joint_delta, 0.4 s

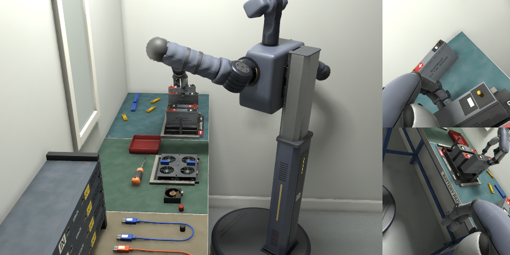R joints -32 56 49 135 107 -94 -46, 273 -329 151, 0 0 -100, 27 96 0, 60, tips 15 10 124, 24 84 125, 6 85 125, -10 40 66, -21 39 60. L joints -60 138 51 122 84 -30 27, 461 89 143, -2 1 -100, -58 81 1, 28, tips 14 -25 124, 24 -67 126, 7 -68 126, -11 -43 56, -22 -42 51. Torso joints 714. Base. Camera -726 1514 874, 56 -70 -45, -78 -63 0

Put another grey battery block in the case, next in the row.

R499498502501500499499501t500500500i500500500m500500500r500501499l501500499 L491501494501466509523485t504464485i497518494m499519492r500500500l500500500 B500500500
